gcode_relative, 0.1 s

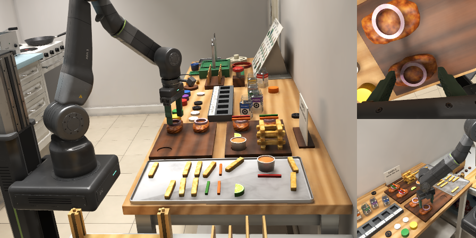R 365 246 72, 0 0 -100, -25 -97 0, 74. Base. Camera 698 -1141 580, -21 92 -34, 98 19 -9

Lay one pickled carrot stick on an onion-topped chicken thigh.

G91 G1 X12.2 Y-17.9 Z4.7 A0.0 B0.0 C0.8 S74.2
